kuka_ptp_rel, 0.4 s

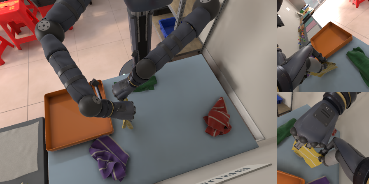R joints 79 47 -92 67 -56 67 100, 584 -266 175, 0 0 -100, 4 100 0, 0, tips 15 32 125, 23 47 124, 6 47 124, -10 43 56, -22 42 51. L joints 86 -17 -109 52 -59 41 142, 490 -260 173, 0 0 -100, 5 100 0, 0, tips 14 -34 125, 24 -49 125, 7 -49 126, -10 -43 56, -22 -42 51. Torso joints 764. Base. Camera 829 -262 847, -44 10 -89, 28 96 -3

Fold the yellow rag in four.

R: PTP_REL {A1 -0.69, A2 -1.76, A3 -0.63, A4 0.53, A5 -0.92, A6 -1.92, A7 1.17}
R: GRIP(0.5)
L: PTP_REL {A1 -2.74, A2 3.89, A3 3.33, A4 4.39, A5 -7.62, A6 -0.35, A7 3.43}
L: GRIP(0.0)
